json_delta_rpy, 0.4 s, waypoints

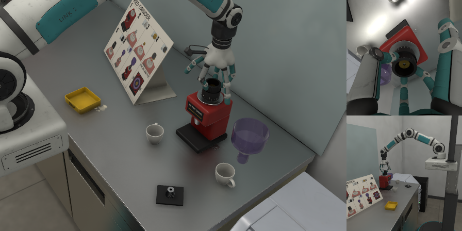R 729 17 244, 0 0 -100, 100 3 0, 47, tips 0 -32 146, 98 -32 141, 18 26 146, -19 25 146, -98 -32 141. Base. Camera -45 -662 975, 50 56 -66, 79 -60 9

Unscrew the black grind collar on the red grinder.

{"arm": {"position": {"x": -0.5, "y": -0.3, "z": 0.9}, "rotation": {"roll": 0.1, "pitch": 0.0, "yaw": 48.5}, "grip": 0.20, "thumb": {"thumb_x": 0.0, "thumb_y": 25.4, "thumb_z": -13.5}, "index": {"index_x": -8.1, "index_y": 2.3, "index_z": 4.6}, "middle": {"middle_x": -15.0, "middle_y": -22.1, "middle_z": -13.0}, "ring": {"ring_x": 14.3, "ring_y": -18.7, "ring_z": -11.6}, "little": {"little_x": 8.1, "little_y": 2.3, "little_z": 4.6}}, "base": {"forward": -0.1, "left": 0.0, "turn_left": 0.0}}
